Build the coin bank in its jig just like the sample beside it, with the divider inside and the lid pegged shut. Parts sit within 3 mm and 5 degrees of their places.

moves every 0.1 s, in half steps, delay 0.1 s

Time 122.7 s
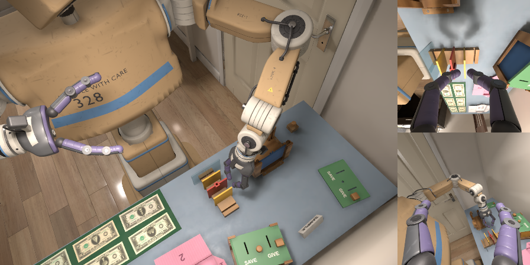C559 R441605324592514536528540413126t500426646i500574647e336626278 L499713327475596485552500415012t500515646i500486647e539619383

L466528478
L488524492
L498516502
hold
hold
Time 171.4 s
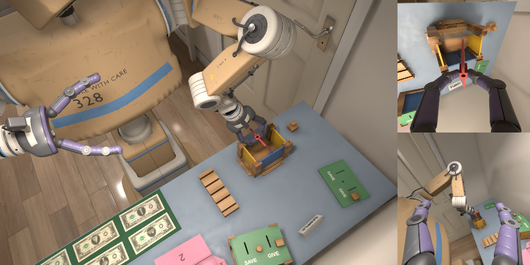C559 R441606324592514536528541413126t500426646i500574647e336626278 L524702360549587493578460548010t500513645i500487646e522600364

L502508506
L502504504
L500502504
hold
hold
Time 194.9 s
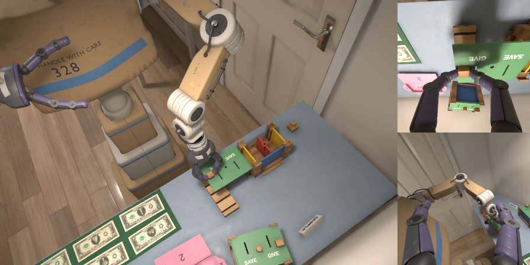C559 R418606352593514535527541413126t500426646i500574647e311625308 L483717336517595474585500552016t500517645i500485646e499619390

hold
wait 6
L506498504502500498500
L512500508
L516500512502500498500
L520498516e508492506
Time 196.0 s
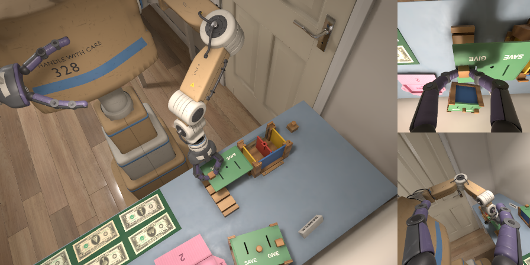C559 R418606352593514535527541413126t500426646i500574647e311625308 L485717336517595474585499553016t500517645i500485646e500620390

L526496520
L536496524
L548498532
L558498538
L562498542
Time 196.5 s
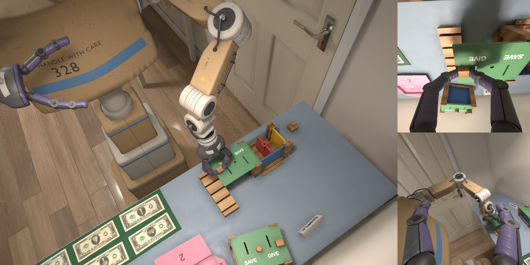C559 R418606352593514535527541413126t500426646i500574647e311625308 L493717341518595475585498553016t500517645i500484646e505618395

L562496540
L560498540
L556498540
L550498534
L540498526
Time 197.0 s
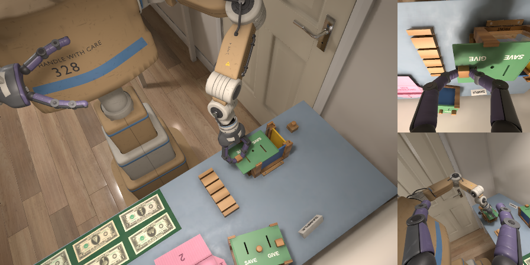C559 R418606352593514535527541413126t500426646i500574647e311625308 L509717351518595475585498552016t500517645i500484646e516617408

L534498522e516510530
L528498520e512508524
L522498518
L514498512
L508498506
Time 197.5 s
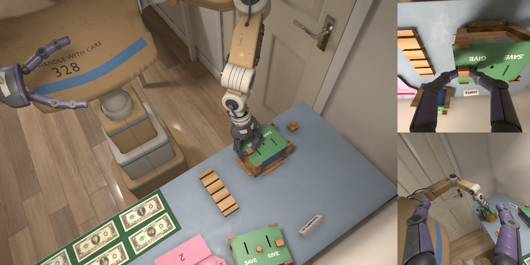C559 R418606352593514535527541413126t500426646i500574647e311625308 L518717357518595475585498552016t500517645i500484646e520618416

L502498504
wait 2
Lt500484493i500523490
Lt500494498i500508498
Lt500501500i500499500
Lt500503500i500497500
Lt500505500i500496500
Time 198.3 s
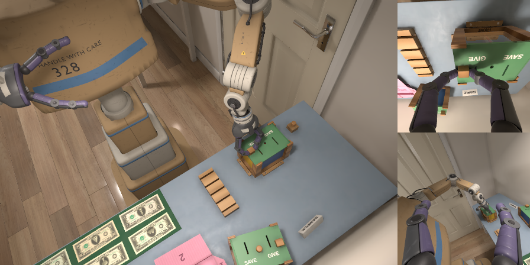C559 R418606352593514535527541413126t500426646i500574647e311625308 L519717357518595475585498553019t500518645i500482647e520618417

hold
Lt500502500
Li500498500
Lt500501500i500498500
hold
hold
Lt500501501
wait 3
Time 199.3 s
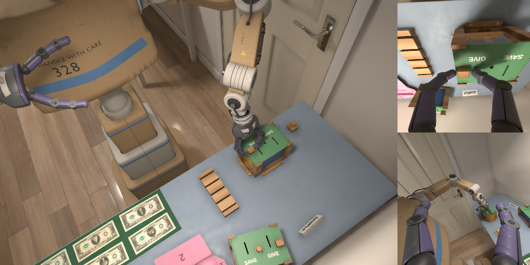C559 R418606352593514535527541413126t500426646i500574647e311625308 L519717357518595475585498553030t500524646i500477647e520618417

hold
L498496500
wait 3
L498482502t500499500i500501500
L500464504
L510444512
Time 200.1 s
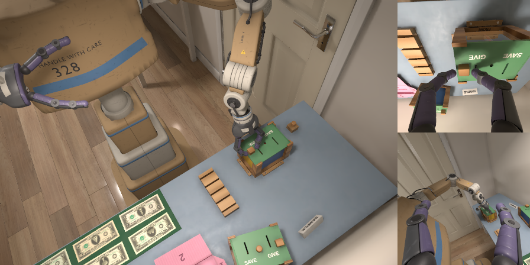C559 R418606352593514535527541413126t500426646i500574647e311625308 L519715357518595475585498553029t500523646i500478647e520617417

L524434522
L550456542
L570490562500500502500
L584508571
L584510569
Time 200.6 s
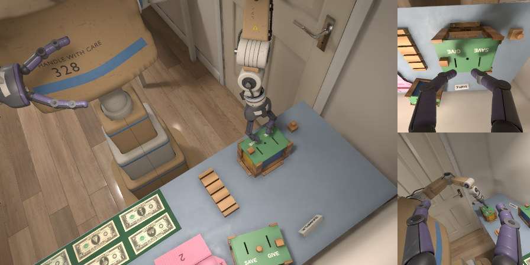C559 R418606352593514535527541413126t500426646i500574647e311625308 L530706367517595474585499553028t500523646i500478647e525612429

L584510569
L580510569500500500500
L580510569
L580510569498500500500
L574518564
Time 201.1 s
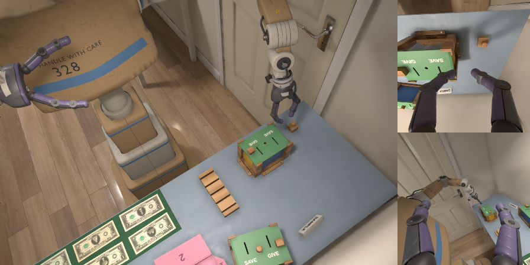C559 R418606352593514535527541413126t500426646i500574647e311625308 L553710385516595474585500552028t500523646i500478647e527615447

L560530552500500500500
L534540532
L512548512
L498550502
L496546500
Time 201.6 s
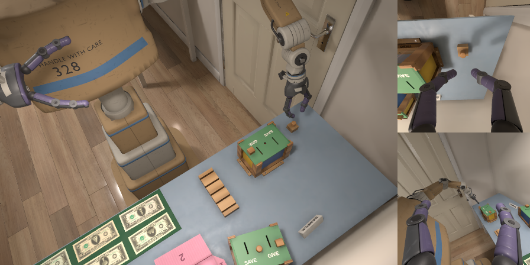C559 R418606352593514535527541413126t500426646i500574647e311625308 L564721394516595474585500552028t500523646i500478647e527620450

L496540502
L498528502
L498514500
hold
hold
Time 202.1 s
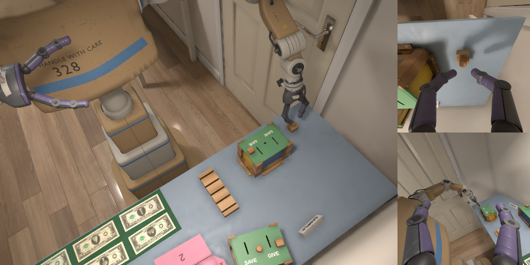C559 R418606352593514535527541413126t500426646i500574647e311625308 L564729394516595474585500552028t500523646i500478647e526625446

hold
hold
hold
L496494500
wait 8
L496508500
L496518500500502500500
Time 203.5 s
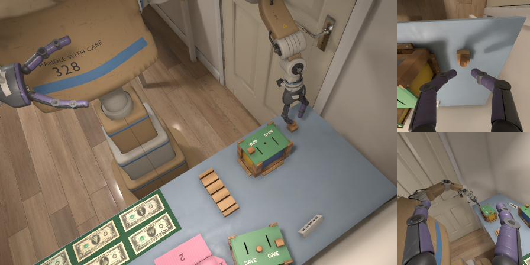C559 R418606352593514535527541413126t500426646i500574647e311625308 L564729394516595474585500552028t500523646i500478647e526625446

L496522500
L496522500
L498520502
L498516500
L498508500
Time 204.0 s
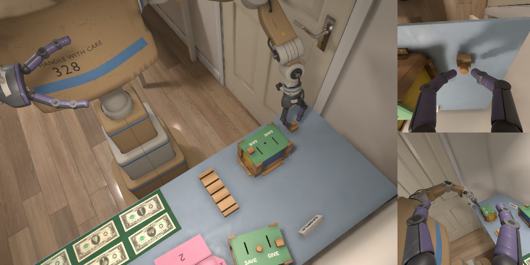C559 R418606352593514535527541413126t500426646i500574647e311625308 L564735394515595474586500552028t500523646i500478647e526629443

hold
hold
hold
Lt500494500i500505500
hold
Lt500494500i500505500
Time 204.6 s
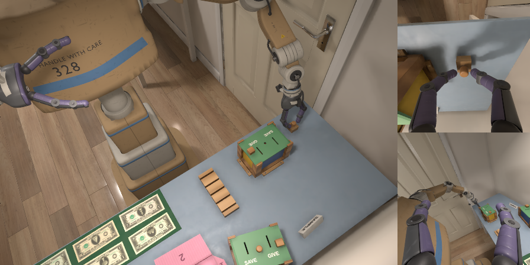C559 R418606352593514535527541413126t500426646i500574647e311625308 L564737394516595474586500552023t500520646i500480647e525630442

Lt500494500i500505500
Lt500494500i500505500
Lt500499500i500501500
Lt500492496i500513495
Lt500484492i500525488
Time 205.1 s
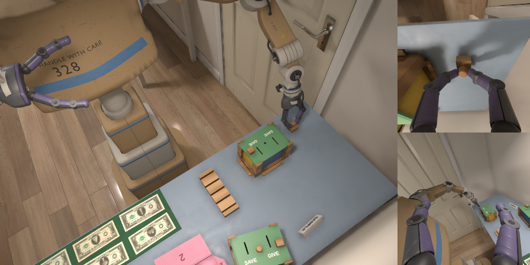C559 R418606352593514535527541413126t500426646i500574647e311625308 L564737394516595474586500552015t500515647i500484647e525630442

Lt500477488i500532482
Lt500479489
Lt500478489i500532483
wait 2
L498478502
L498458502
L496432502
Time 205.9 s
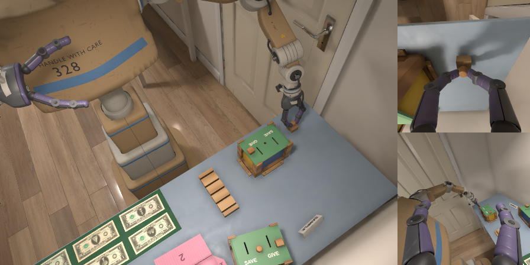C559 R418606352593514535527541413126t500426646i500574647e311625308 L564735394516595474586500552011t500513646i500486646e525629443

L496412500
L496394500500500500500
L492392496
L470414478
L444440456
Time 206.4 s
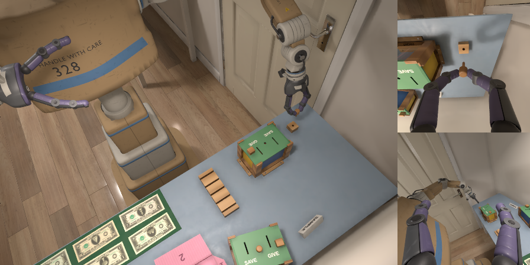C559 R418606352593514535527540413126t500426646i500574647e311625308 L563713393516595473586500552011t500513646i500486646e527618453

L424468437
L418488431e504492448
L414496429e500494438
L414496429e500496430
L418498433e494500426
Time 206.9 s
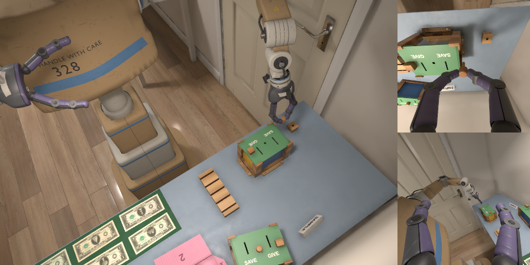C559 R418606352593514535527541413126t500426646i500574647e311625308 L548706380516595474586500552011t500513646i500486646e527615445

L430502442e492502434
L454510464e492506452
L478516484
L492514498
hold
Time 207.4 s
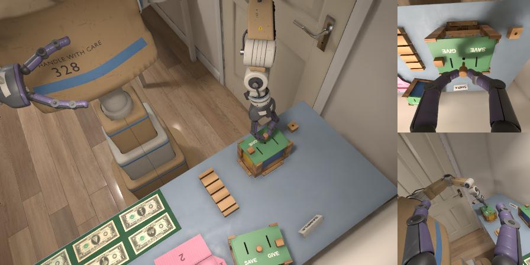C559 R418606352593514535527541413126t500426646i500574647e311625308 L531708365516595474586500552011t500513646i500486646e525615431

hold
hold
hold
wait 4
L502502500500500502500
L504508500500500504500
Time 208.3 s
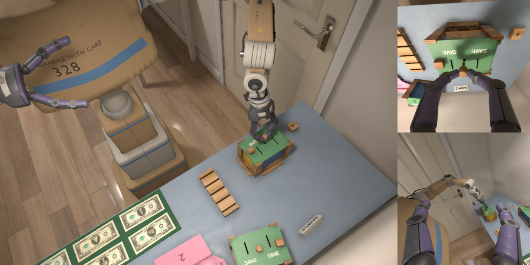C559 R418606352593514535527541413126t500426646i500574647e311625308 L531709365516595474586500552011t500513646i500486646e525616431

L504510500500500504500
L502510502
L500510502
L498508502
hold
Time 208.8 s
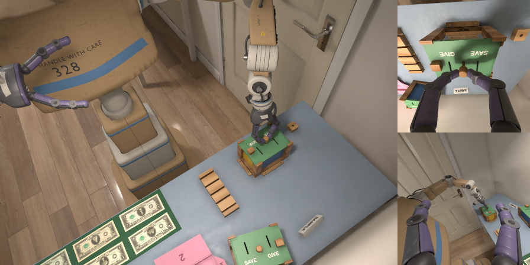C559 R418606352593514535527541413126t500426646i500574647e311625308 L532713365513596474586502552011t500513646i500486646e525618431

hold
hold
L498506502
L498514502
L498520502
L498518500
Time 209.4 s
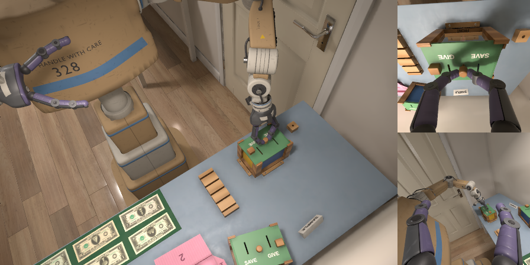C559 R418606352593514535527541413126t500426646i500574647e311625308 L532715365513596474586502552011t500513646i500486646e525619430

L498510502
hold
L498496502
hold
Lt500484493i500525488
Lt500494498i500509497
Lt500501500i500499500
Lt500503500i500497500
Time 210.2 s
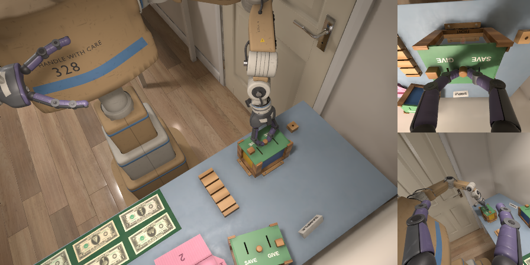C559 R418606352593514535527541413126t500426646i500574647e311625308 L532718365513596474586502552011t500513646i500485646e525621430

Lt500505500i500496500
Lt500508500i500493500
Lt500508500i500495500
Lt500507500i500497500
Lt500505500
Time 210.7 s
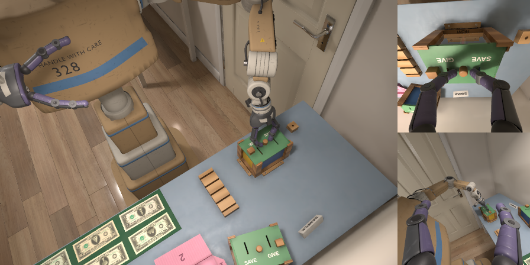C559 R418606352593514535527541413126t500426646i500574647e311625308 L532718365513596474586502552024t500520646i500480647e525621430

hold
hold
hold
L498482502t500499500
L498462502
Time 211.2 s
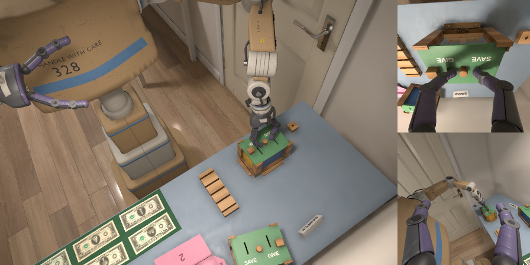C559 R418606352593514535527541413126t500426646i500574647e311625308 L532718365513596474586502552031t500526646i500478647e525621430

L494436502502500502500t500497500
L488420504504500504500
L476418508508500506500e498454496
L468430512514500508500e494456482
L468450510514500508500
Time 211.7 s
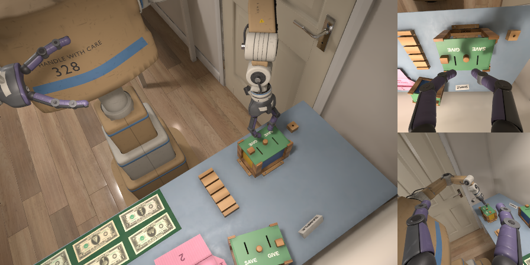C559 R418606352593514535527540413126t500426646i500574647e311625308 L529701366511597477586503552028t500523646i500478647e525612432

L476468508510500506500
L486484506506500504500
L494492504
L498496502
hold
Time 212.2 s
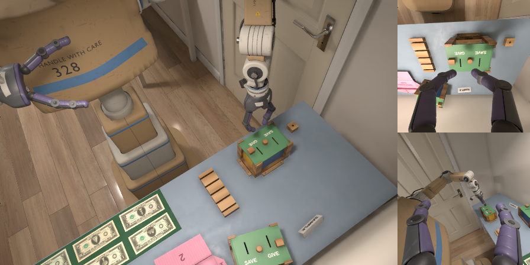C559 R418606352593514535527541413126t500426646i500574647e312625308 L525695368507598483585503552028t500523646i500478647e524608430

hold
hold
hold
L498498502
hold
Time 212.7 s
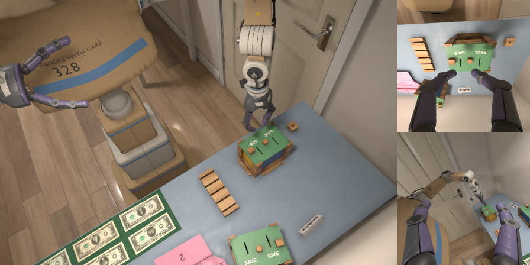C559 R418606352593514535527541413126t500426646i500574647e312625308 L525695368507598483585503552028t500523646i500478647e524608429

L498498502
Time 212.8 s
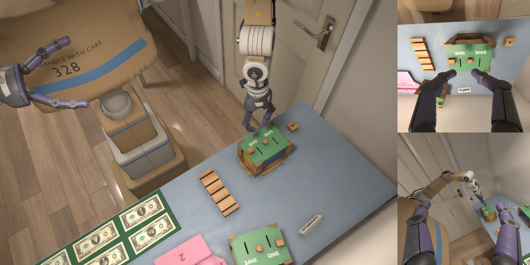C559 R418606352593514535527541413126t500426646i500574647e312625308 L525695368507598483585503552028t500523646i500478647e524608429

hold
hold
hold
hold
hold
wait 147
done
